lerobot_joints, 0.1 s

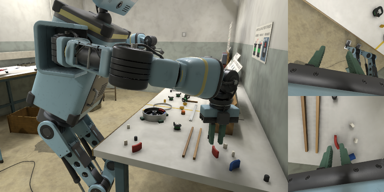R joints 110 41 -96 80 87 -80 -61, 585 -279 58, 1 0 -100, 98 18 1, 20. L joints 110 110 -80 136 -85 92 -146, 265 463 170, -1 0 -100, 12 -99 0, 58. Torso joints 417. Base. Camera 433 -896 385, -15 95 -28, 99 15 0
{"right_j1.pos": 110.1, "right_j2.pos": 40.7, "right_j3.pos": -95.7, "right_j4.pos": 79.6, "right_j5.pos": 87.1, "right_j6.pos": -79.9, "right_j7.pos": -60.7, "right_grip.pos": 18, "left_j1.pos": 109.8, "left_j2.pos": 109.5, "left_j3.pos": -79.5, "left_j4.pos": 135.9, "left_j5.pos": -84.6, "left_j6.pos": 92.3, "left_j7.pos": -146.3, "left_grip.pos": 53, "t1.pos": 417.0, "forward.pos": 0.0, "left.pos": 0.0, "turn_left.pos": 0.0}

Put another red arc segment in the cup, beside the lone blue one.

{"right_j1.pos": 110.6, "right_j2.pos": 40.5, "right_j3.pos": -96.9, "right_j4.pos": 79.5, "right_j5.pos": 87.4, "right_j6.pos": -79.4, "right_j7.pos": -60.8, "right_grip.pos": 18, "left_j1.pos": 110.0, "left_j2.pos": 109.5, "left_j3.pos": -79.3, "left_j4.pos": 135.9, "left_j5.pos": -84.4, "left_j6.pos": 92.5, "left_j7.pos": -146.3, "left_grip.pos": 53, "t1.pos": 415.8, "forward.pos": 0.2, "left.pos": 0.0, "turn_left.pos": 0.0}
